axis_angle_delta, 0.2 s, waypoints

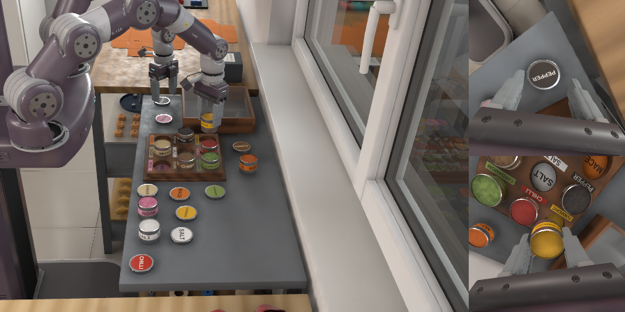R 477 84 109, -1 -1 -100, -68 73 0, 48. L 338 382 35, 0 0 -100, 70 71 0, 70. Base. Camera 376 -1296 893, 11 83 -55, 99 -9 6

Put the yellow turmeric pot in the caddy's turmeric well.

right position: -0.4 1.7 -0.7; rotation: 0.22 0.05 0.97 1.7; gripper: 3.8
left position: 0.0 -0.1 0.1
base: 0.0 0.0 0.0
